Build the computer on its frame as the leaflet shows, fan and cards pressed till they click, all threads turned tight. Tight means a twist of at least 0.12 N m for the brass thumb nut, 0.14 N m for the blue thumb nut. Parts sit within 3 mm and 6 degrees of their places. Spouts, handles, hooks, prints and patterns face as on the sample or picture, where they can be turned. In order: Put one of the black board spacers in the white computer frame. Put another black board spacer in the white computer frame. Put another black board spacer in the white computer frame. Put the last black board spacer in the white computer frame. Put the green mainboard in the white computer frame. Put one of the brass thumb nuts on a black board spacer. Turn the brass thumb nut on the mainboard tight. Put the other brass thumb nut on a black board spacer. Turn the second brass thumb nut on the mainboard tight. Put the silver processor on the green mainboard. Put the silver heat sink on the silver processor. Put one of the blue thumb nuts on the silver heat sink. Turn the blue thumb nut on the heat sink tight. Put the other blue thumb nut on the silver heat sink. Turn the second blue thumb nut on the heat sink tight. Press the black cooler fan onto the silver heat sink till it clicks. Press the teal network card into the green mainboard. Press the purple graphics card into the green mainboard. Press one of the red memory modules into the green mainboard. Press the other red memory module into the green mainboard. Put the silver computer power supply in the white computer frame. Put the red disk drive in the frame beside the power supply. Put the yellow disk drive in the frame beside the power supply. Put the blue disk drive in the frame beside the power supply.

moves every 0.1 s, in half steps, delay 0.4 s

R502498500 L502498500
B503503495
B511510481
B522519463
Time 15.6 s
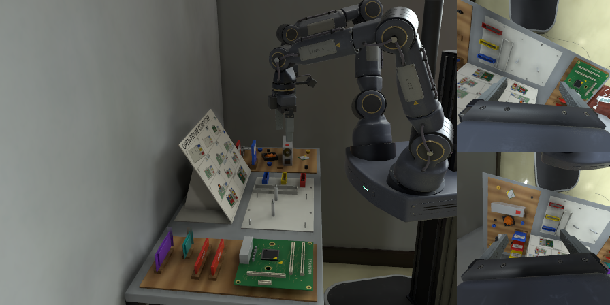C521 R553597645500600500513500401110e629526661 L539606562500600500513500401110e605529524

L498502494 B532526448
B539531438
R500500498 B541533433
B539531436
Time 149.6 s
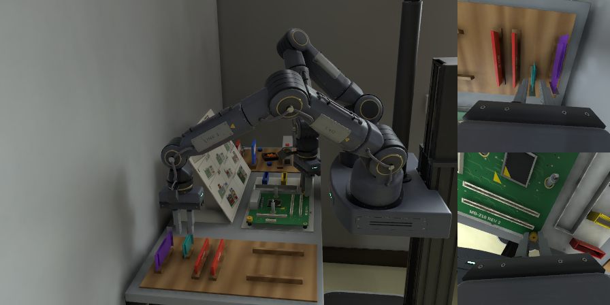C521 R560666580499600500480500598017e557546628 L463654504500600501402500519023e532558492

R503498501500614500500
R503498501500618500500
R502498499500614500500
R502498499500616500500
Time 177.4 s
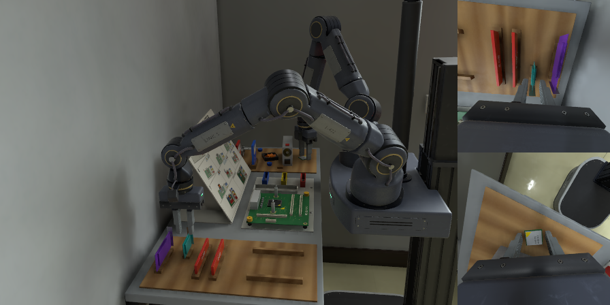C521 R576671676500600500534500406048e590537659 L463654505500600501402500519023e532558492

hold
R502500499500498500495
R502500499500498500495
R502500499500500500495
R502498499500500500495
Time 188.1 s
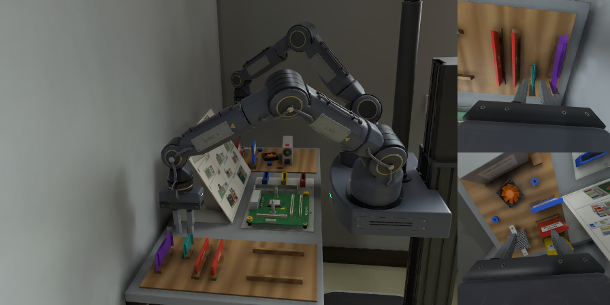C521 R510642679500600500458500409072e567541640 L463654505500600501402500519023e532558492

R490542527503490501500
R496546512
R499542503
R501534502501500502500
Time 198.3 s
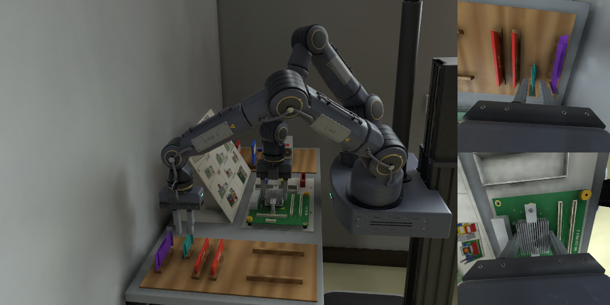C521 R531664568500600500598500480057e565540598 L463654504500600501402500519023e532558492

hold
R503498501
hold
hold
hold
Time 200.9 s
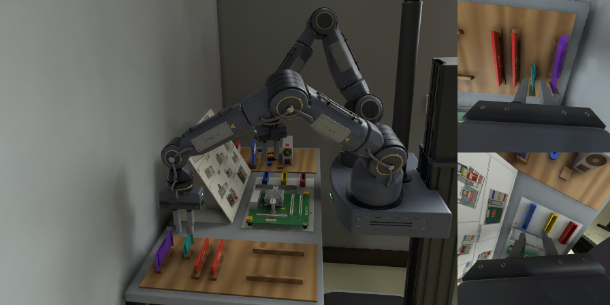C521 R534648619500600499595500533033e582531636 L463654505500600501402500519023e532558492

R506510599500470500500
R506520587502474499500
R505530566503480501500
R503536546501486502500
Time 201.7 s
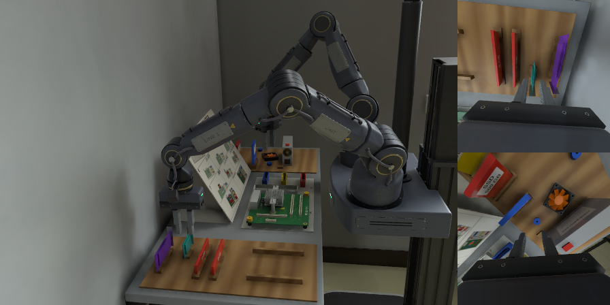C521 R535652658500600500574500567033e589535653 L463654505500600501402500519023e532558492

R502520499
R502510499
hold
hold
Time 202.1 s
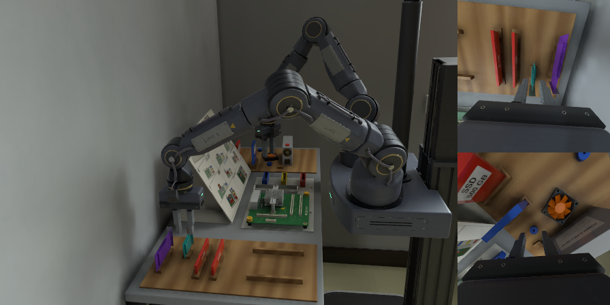C521 R535661661500600499572500569033e583539656 L463654505500600501402500519023e532558492

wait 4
R501500497
hold
hold
hold
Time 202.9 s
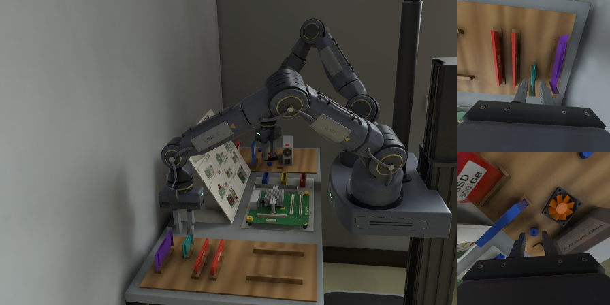C521 R535663661500600500572500569033e581541657 L463654505500600501402500519023e532558492

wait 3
R504510499
R506520498
R506530498502500499500
R504530499
R502522499e478512497
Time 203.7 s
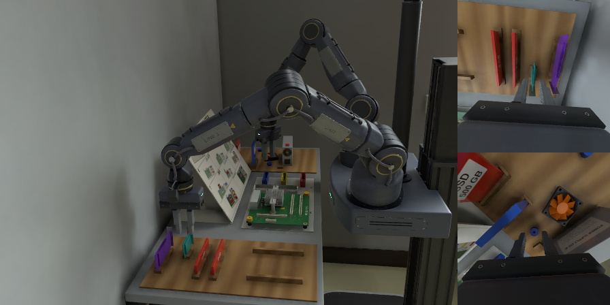C521 R535664661500600500572500569033e581541657 L463654505500600501402500519023e532558492

R502512499e486506496
R502504499
hold
hold
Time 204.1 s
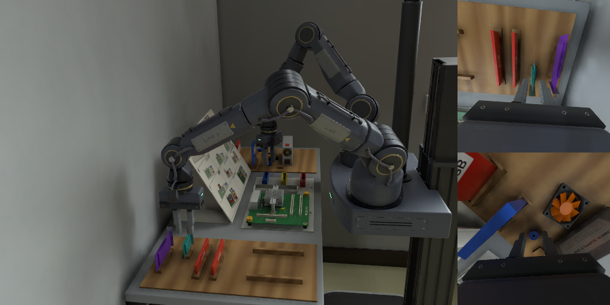C521 R536670660501600500572499569033e577543657 L463654505500600501402500519023e532558492

R502498499500500500494
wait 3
R502500499500500500494
hold
R502500499500500500494
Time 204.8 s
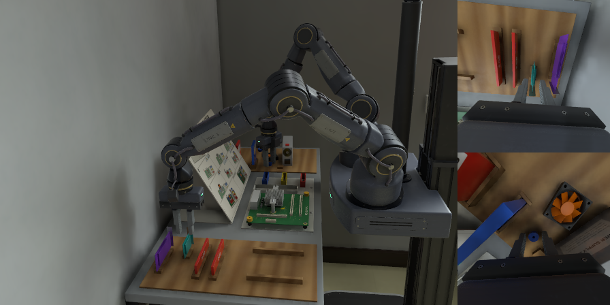C521 R536671660500600500573499569033e575544657 L463654505500600501402500519023e532558492

hold
R502500499501500502494
hold
hold
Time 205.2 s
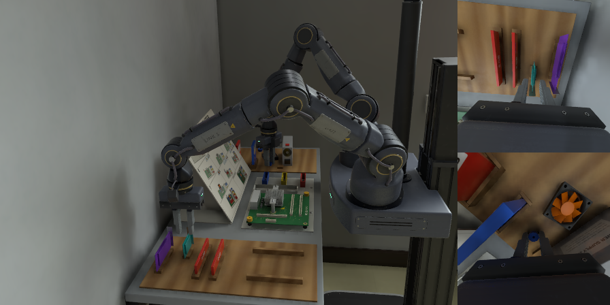C521 R536671660500600500573499569022e575544657 L463654505500600501402500519023e532558492

hold
R502488499
R501476497500498500500
R501460489500496500500
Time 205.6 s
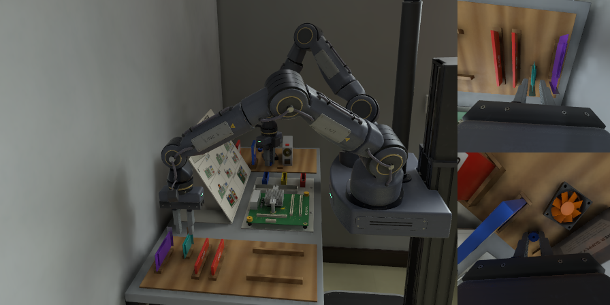C521 R536671660500600501573500569021e575544657 L463654505500600501402500519023e532558492

R499448477500492500500
R498442456500486500500
R497444434500480500500
R496454413499474498500
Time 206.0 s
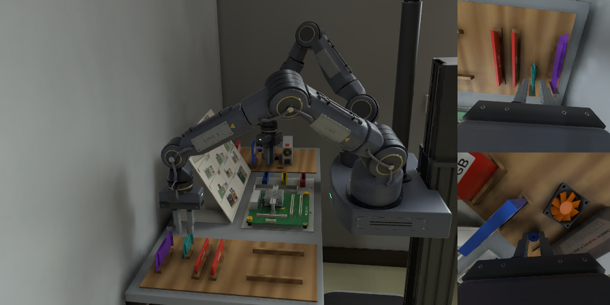C521 R536668660500600501572500569021e577543656 L463654505500600501402500519023e532558492

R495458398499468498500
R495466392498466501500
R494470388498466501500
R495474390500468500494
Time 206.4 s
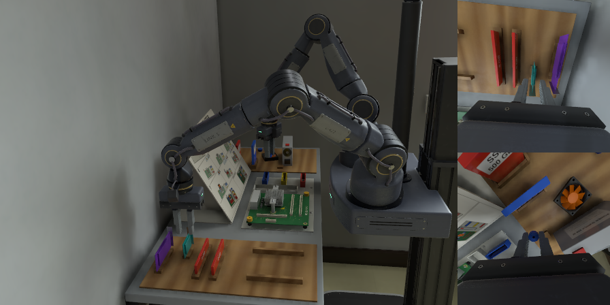C521 R535656649500600501564500577021e583537652 L463654505500600500402500519023e532558492

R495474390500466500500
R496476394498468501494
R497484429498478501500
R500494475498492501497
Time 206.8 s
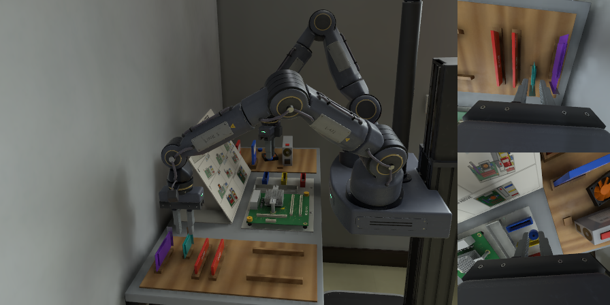C521 R534650627500600501543499590015e584533646 L463654505500600501402500519023e532558492

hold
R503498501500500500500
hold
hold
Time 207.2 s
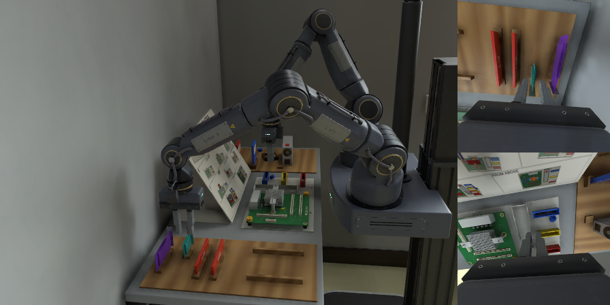C521 R533646609500600501526499597001e581533640 L463654504500600501402500519023e532558492

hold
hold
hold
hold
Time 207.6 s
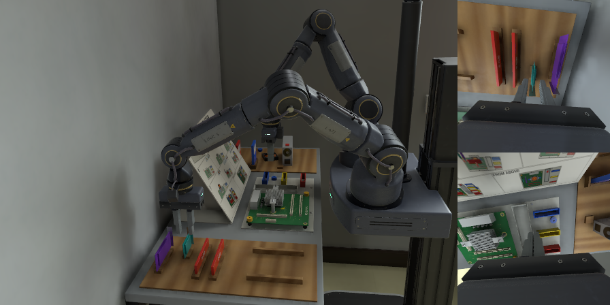C521 R533646609500600501525500597000e581533639 L463654504500600501402500519023e532558492

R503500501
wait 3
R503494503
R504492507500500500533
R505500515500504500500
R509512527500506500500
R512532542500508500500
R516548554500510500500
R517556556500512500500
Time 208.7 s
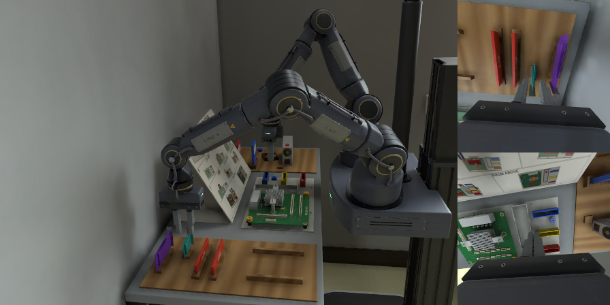C521 R533645610500600501525500597000e582532640 L463654504500600501402500519023e532558492

R515552550498510501500
R511542534500506500500
R508532516
R501518504
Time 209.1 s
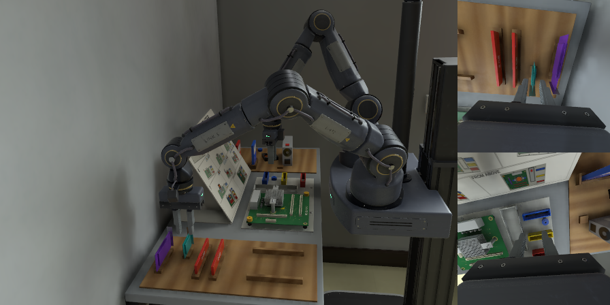C521 R535651618500600501531499595033e581534642 L463654504500600501402500519023e532558492

R501510502
R501504502
hold
hold
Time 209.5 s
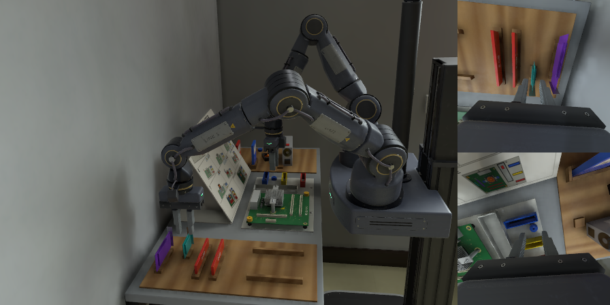C521 R537660625500600500536500593033e576537645 L463654505500600501402500519023e532558492

hold
hold
hold
hold
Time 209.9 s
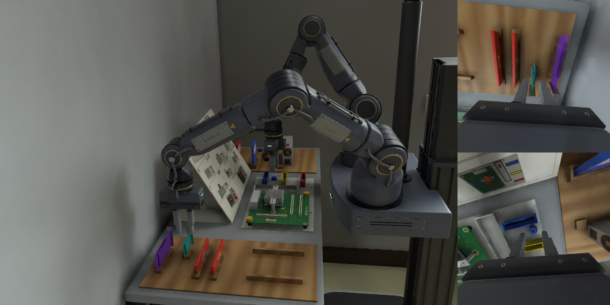C521 R537662625500600500536500593033e575538645 L463654505500600501402500519023e532558492

R502508499498502501500
R502516499
R502526499
R502528499
R502526499
R502522499
R502516499
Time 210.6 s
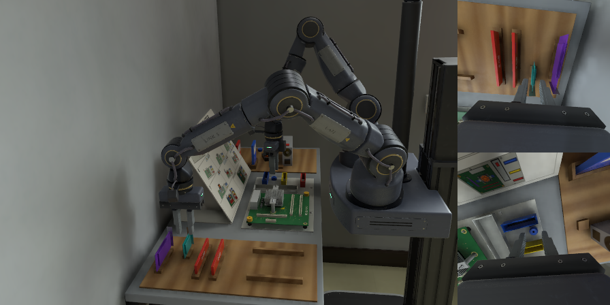C521 R537664625500600500536500593033e574538645 L463654505500600501402500519023e532558492

R502508499
hold
R503500501
hold
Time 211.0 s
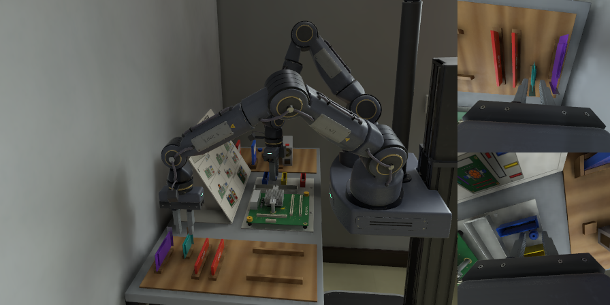C521 R537670625500600500536500593033e569541644 L463654505500600501402500519023e532558492

R502498499500500500494
R502498499
hold
R503500501500500500494
R503500501500500500494
R502500499500500500494
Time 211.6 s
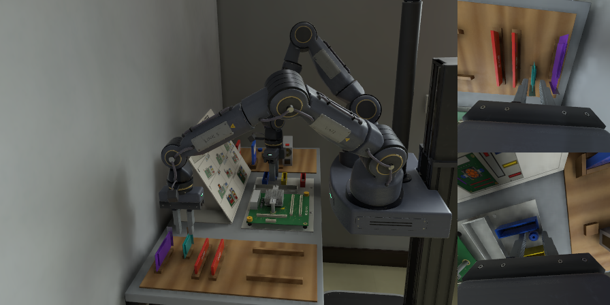C521 R537671625500600500536500593033e568542643 L463654505500600501402500519023e532558492

R500498500500500500494
hold
R503500501500500500494
hold
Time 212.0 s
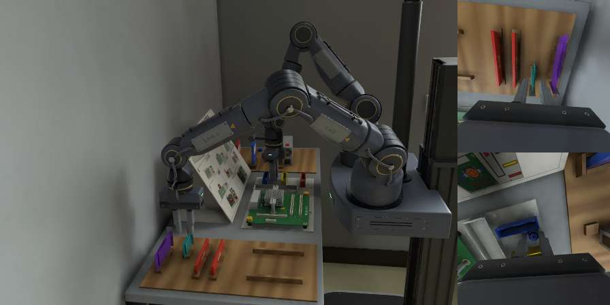C521 R537671625500600500536500593021e568542643 L463654504500600501402500519023e532558492

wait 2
R502488499 L509496501502494499509
R502474499 L516492505506486498500
R502454499 L530488507511472496500
R503442501500502500500 L542484511517460494500
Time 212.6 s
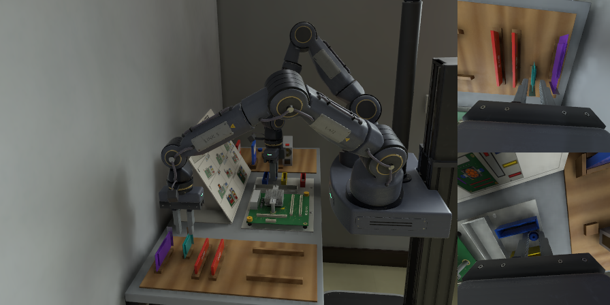C521 R537671625500600500536500593020e568542643 L463654504500600501402500519023e532558492

R501446497496508501500 L553478514522448490500
R500460494492514503500 L561476518525440487500
R500474487488526502500 L563474517526438483500
R500480481483538499500 L563474517526438478500
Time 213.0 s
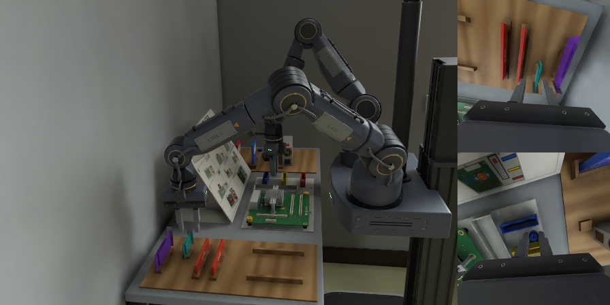C521 R537664625500600500536500593020e572540644 L467653505502600506400501505032e534557491

R500480475477550499500 L563474517525440475500
R501476470470558498500 L565474518525440473500
R502472468468562494500 L563472519523442469500
R500472468467564490500 L565472516523444467500
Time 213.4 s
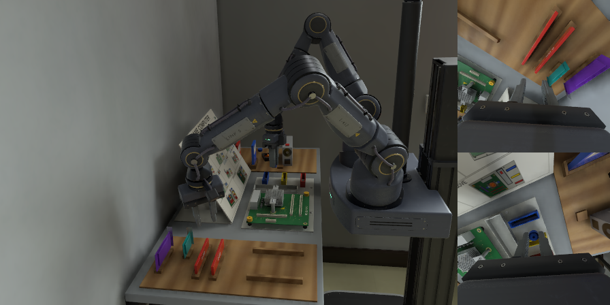C521 R537656623499600493549506587020e580536647 L479648509505597525407514465032e542550486

R500472468466562486500 L563474517521446463500
R500472468463560485500 L562474521523446461500
R500470468464558481500e516500511 L558476527522448459500
R500470468465556476500 L553480531521452457500
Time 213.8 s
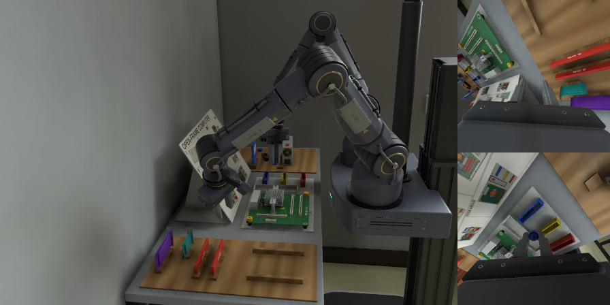C521 R537651617495597475580519557020e586535650 L492642513509589544435539434032e550545482

R500468468461558473500 L548484537520452453500
R500470468461556471500 L544486542521454449500
R500472468462552468500 L539488548519458449500
R499476466463548466500 L536492551518460447500
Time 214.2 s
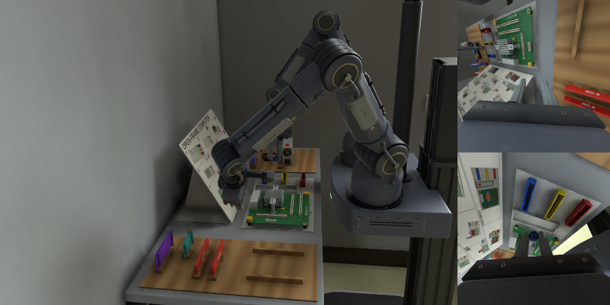C521 R536646610491588454598516513020e590535654 L504638517512578561477562425032e557541480

R499478465460548463500 L532494559519462443500
R497482465459544461500 L527496561519464443500
R497488465460542456500 L525498563518468441500
R496490463460538456500 L526498565518470439500
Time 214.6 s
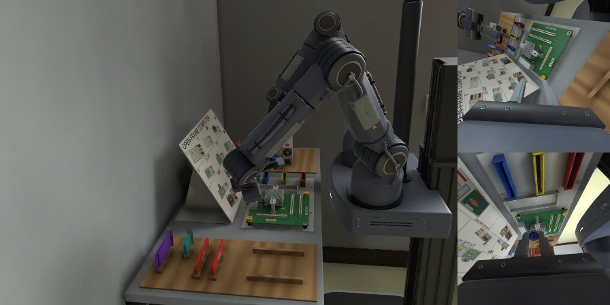C521 R536640603487575436596492472020e592536656 L513635526515563576526572435032e558541480

R495494461459536455500 L526498565517474437500
R494494462458534451500 L525496563517476437500
R494496464457530449500 L525496561517478437500
R494494462457528449500 L525498563516482434500
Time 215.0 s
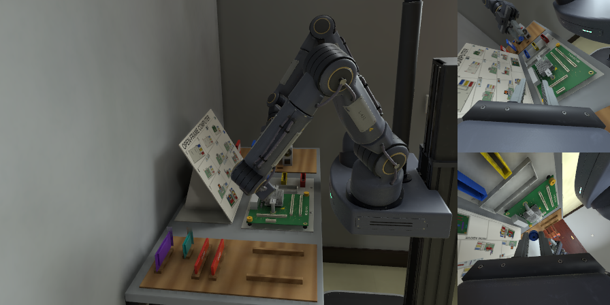C521 R535637596485559421575455452020e589539659 L518635539517546587568558456032e554543480

R495494461459524446500 L525498563516486434500
R496494463459520446500 L525496561516488435500
R494496464456516445500 L523496556516492440500
R495496466459512446500 L520498546512496449500
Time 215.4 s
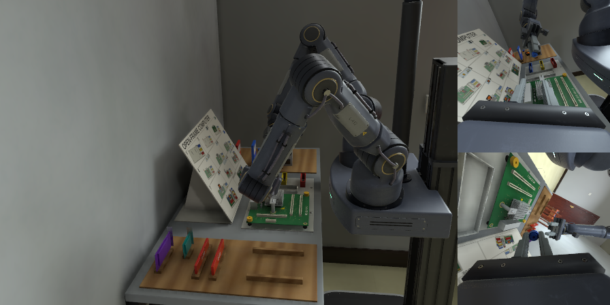C521 R533636588482539410541419457020e581546664 L523634552518526595594524475032e546549481

R495494468462508450500e455550505 L514498535508498461500
R497494472466506455500 L512498523506498475500
R497496480475504468500 L508498512504500486500
R500498487482502479500 L504500505502500493500
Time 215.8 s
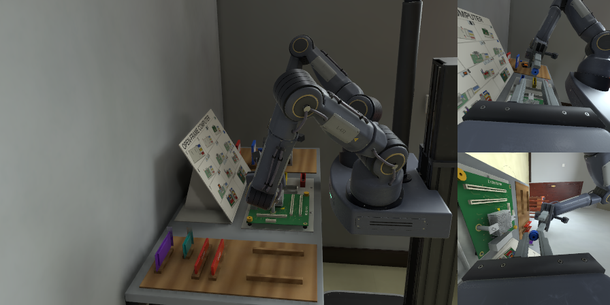C521 R532635580481518404500402482020e572557668 L528634565519507598597482482032e537557483

R502498493489500487500
R503498495496500493500
L502498499500500500500
hold
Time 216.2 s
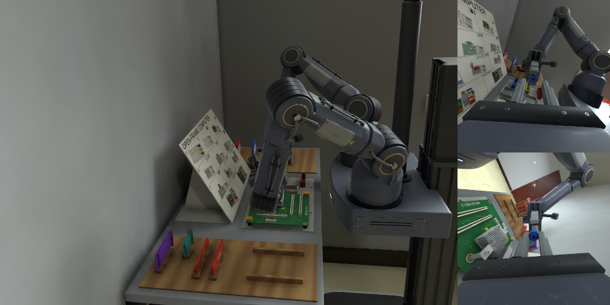C521 R530634575480502402471404504020e564566669 L529634569519500598592466482032e533562485

hold
hold
hold
hold
L504500507
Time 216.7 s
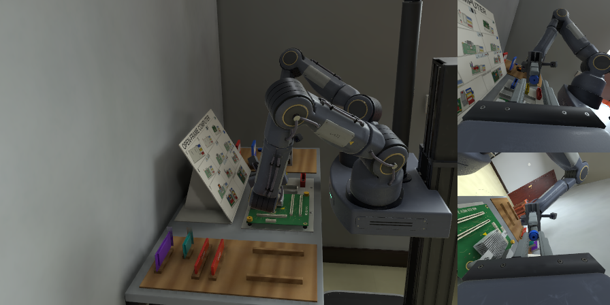C521 R531634574480500402466406507020e563569670 L529634569519500598592466482032e532562485

L506500517
L507498521
L504498520
L505500515
L504500511
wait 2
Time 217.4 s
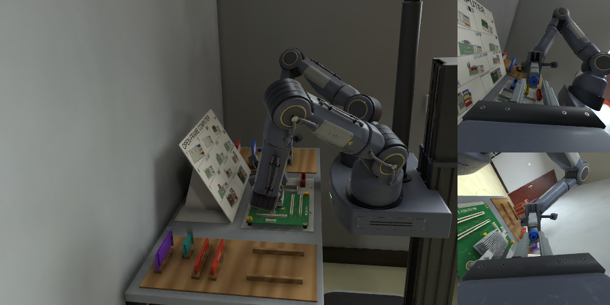C521 R531634574480500402467406507020e563568669 L530634572519500598592466482032e532562486

L502498499500500500494
hold
hold
hold
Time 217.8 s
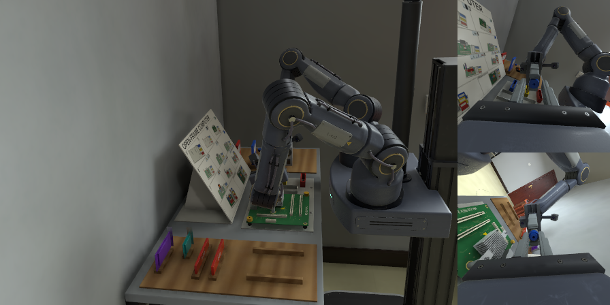C521 R531634574480500402467406507020e563568669 L530634574519500598592466482032e531563487

L502500499500500500494
hold
L502498499500500500494
hold
L502498499500500500494
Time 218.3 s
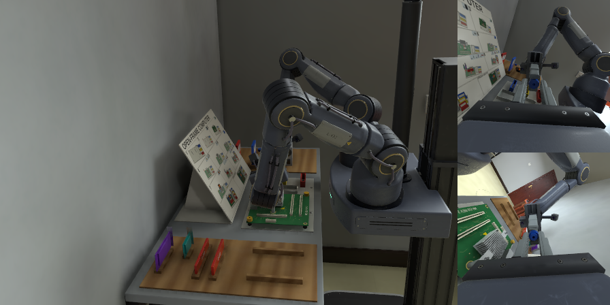C521 R531634574480500402467406507020e563568669 L530634574519500598592466482021e531563487

hold
hold
R502500499500500500513
hold
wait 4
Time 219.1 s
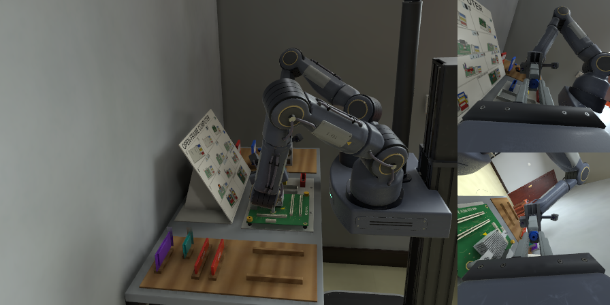C521 R531634574480500402466406507019e563569670 L531634574519500598592465482020e531563487

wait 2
R504498511500498500500 L498500488499500503500
R506498525 L497500478496500501500
R511498551506498504500 L497502473492500503500
R515500571512500511500 L499504477484500503500
R516500592525498523500 L501508483470500506500
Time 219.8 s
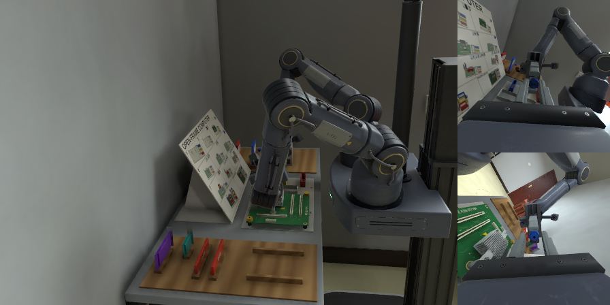C521 R531634574480500402466406507032e563569670 L531634574519500598592465482020e531563487

R516502598539494535500 L502512487458500508500
R515502607548490543500 L504516486444500510500
R514502611553488545500 L502520482434500512500
R516500615553482545500 L502520480429500514500
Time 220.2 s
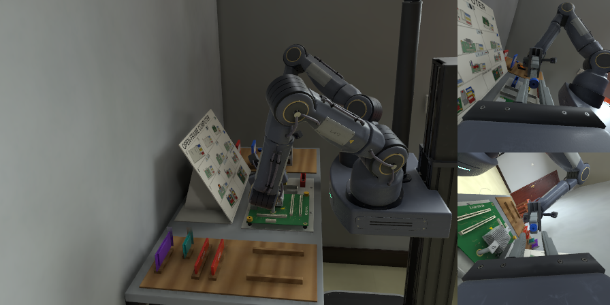C521 R532634584481503402469405503032e568564672 L529635570519506598593466484020e534559486

R514500611553478543500 L501520477429500513500
R515502613552474542500 L499518473427500514500
R516502615552470542500 L499516471427500514500
R512502616553466537500 L499514471429500513500
